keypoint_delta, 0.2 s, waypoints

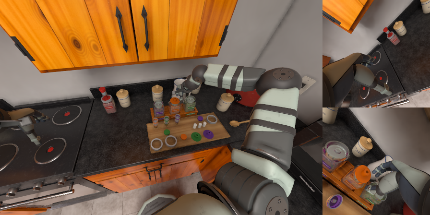R 115 472 531, -1 100 1, -16 -1 99, 35, tips 12 15 105, 20 63 105, 5 64 106, -8 34 55. L -388 318 197, 0 100 0, 43 0 -90, 81, tips 13 10 103, 18 -89 104, 3 -89 105, -11 -90 102. Base. Camera 668, 0 73 68, 100 0 0

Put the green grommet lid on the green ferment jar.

R526525462501499494500500503t500499500i500500500m500501500r500500500 L501500499499499501499499501 B500500500
